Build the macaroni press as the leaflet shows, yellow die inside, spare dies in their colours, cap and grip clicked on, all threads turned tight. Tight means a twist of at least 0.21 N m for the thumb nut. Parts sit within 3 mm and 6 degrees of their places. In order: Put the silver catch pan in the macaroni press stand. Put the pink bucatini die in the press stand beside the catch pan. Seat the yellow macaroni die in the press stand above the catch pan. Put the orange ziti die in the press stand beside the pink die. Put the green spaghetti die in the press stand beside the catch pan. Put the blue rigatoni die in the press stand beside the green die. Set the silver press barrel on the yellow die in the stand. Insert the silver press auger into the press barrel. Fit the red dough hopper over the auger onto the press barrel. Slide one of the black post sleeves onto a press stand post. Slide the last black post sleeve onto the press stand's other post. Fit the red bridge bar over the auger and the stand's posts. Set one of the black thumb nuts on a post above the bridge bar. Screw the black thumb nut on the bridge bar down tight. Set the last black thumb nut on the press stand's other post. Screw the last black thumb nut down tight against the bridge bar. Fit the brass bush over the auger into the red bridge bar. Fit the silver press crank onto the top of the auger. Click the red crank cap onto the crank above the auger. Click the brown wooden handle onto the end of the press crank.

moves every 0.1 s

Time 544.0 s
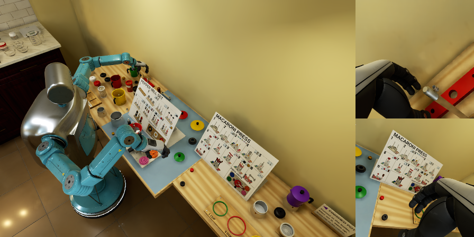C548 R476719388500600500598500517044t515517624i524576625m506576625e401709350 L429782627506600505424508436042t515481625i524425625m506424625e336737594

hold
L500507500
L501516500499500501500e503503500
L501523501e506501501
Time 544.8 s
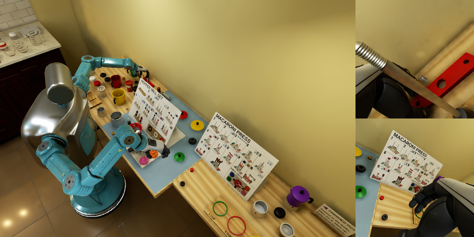C548 R476719388500600500598500518044t515517624i524576625m506576625e401709350 L430796627504600503424505436032t515475625i524428625m506429625e339735595

Lt500496500i500504500m500505500
Lt500501500i500504500m500505500
Li500504501m500499500
L499501500t500495499i499500500m500501499
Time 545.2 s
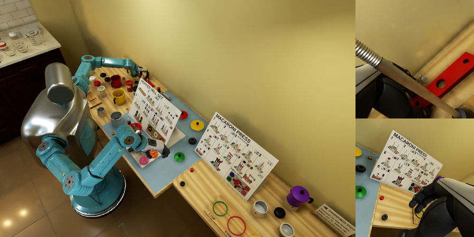C548 R476719388500600500598500517044t515517624i524576625m506576625e401710350 L430796627504600504424506436030t515476625i524432626m506431626e339735595

Lt500489498i500500499m500502499
Lt501486497i500502499m500506499
Lt501489497i500504499m500506498
Li499505499
L498501503
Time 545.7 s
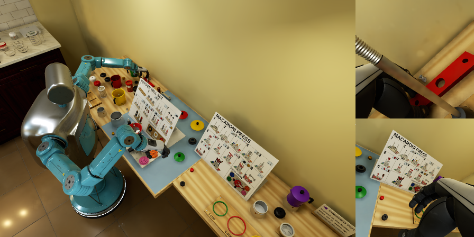C548 R476719388500600500598500518044t515517624i524576625m506576625e401710350 L430796627504600504424506436027t515473624i524431625m506431625e339735595

L493500508
L489500514
L487501516
L486502516t500493499i500502500m500504500
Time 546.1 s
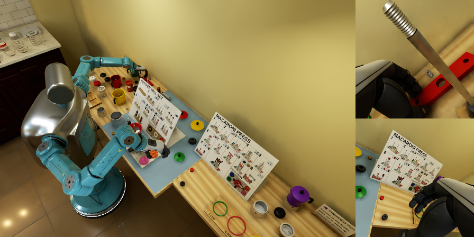C548 R476719388500600500598500518044t515517624i524576625m506576625e401710350 L426795632505600504423506436024t516472624i523433625m506432625e336736595

L486503516
L489503512t500497500m500502500
L494503507t500500499m500500499
Lt500501499i500499499m500499499
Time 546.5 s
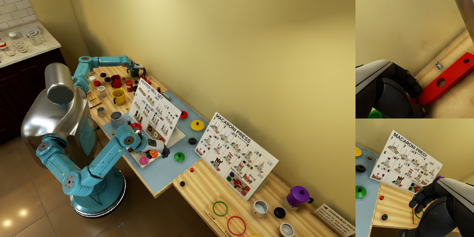C548 R476719388500600500598500518044t515517624i524576625m506576625e401710350 L422795636505600504423506436025t516472624i523433625m507432625e334736594

Lt500502500i500498500m500498500
L499503500t500502500i500497500m500497500
Lt500503500i500496500m500497500
Lt500506500i500493500m500494500
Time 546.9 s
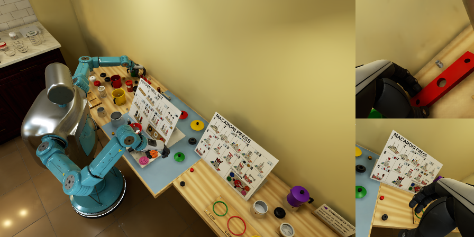C548 R476719388500600500598500518044t515517624i524576625m506576625e401710350 L422796637504600504424506436030t516475624i524430625m507429625e334736594

Lt499507501i500493501m500496501
Li500496501
hold
L503500497i500501500
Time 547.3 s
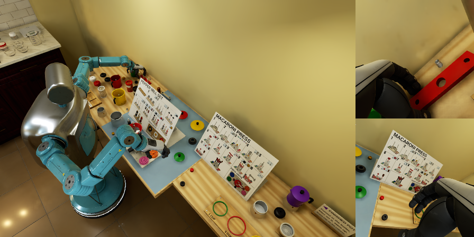C548 R476719388500600500598500518044t515517624i524576625m506576625e401710350 L422796636504600504424506436042t515481625i524424625m507425625e334736594

L507500492
L511500487
L514500484
L514500483
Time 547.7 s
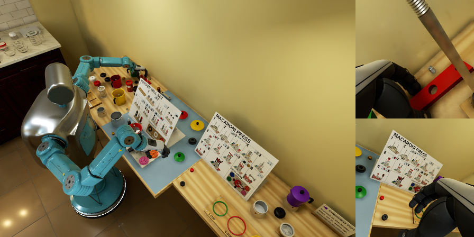C548 R476719388500600500598500517044t515517624i524576625m506576625e401710350 L426796632504600503424506436042t515482625i524425625m507425625e337735595

L513500485
L509500489
L504500495
L501500499
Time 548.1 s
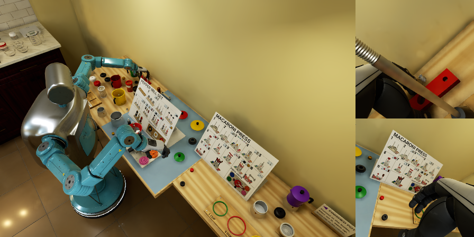C548 R476719388500600500598500518044t515517624i524576625m506576625e401710350 L430796627504600504424506436042t515482625i524425625m507425625e339734595

hold
Lt500494500i500505500m500505500
hold
Lt500494500i500505500m500506500
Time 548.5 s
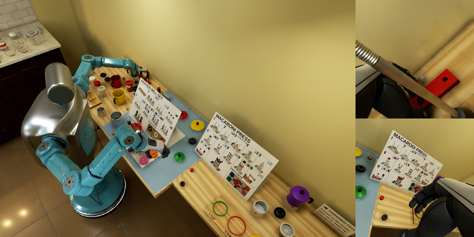C548 R476719388500600500598500518044t515517624i524576625m506576625e401710350 L430796627504600504424506436033t515477625i524429625m507429626e339734595

Lt500495500i500505500m500506500
Lt500495500i500505500m500506500
Lt500500499i500505500m500500499
Lt500495499i500501500m499502499
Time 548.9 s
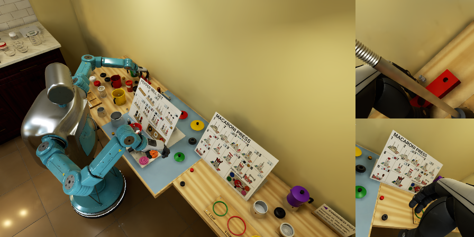C548 R476719388500600500598500518044t515517624i524576625m506576625e401710350 L430796627504600504424506436030t515477625i524433626m507432626e339734595

Lt501490497i500502499m499504498
Lt501486497i499503499m499505499
hold
Lt501489498i499505499m500506499
